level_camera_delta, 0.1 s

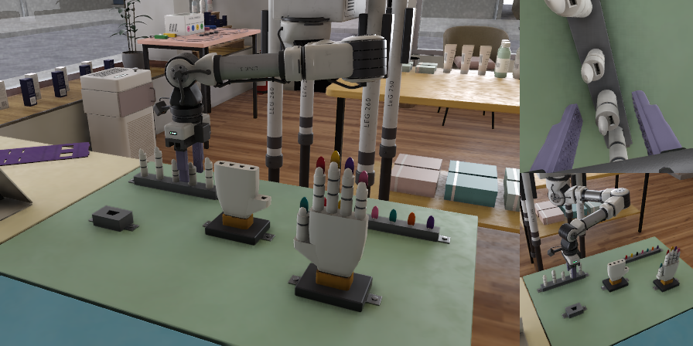R -154 407 999, 1 100 0, 41 -1 91, 48. Base. Camera 459, 0 38 92, 100 1 0

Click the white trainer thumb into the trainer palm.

R501500501500500500460 B500500500
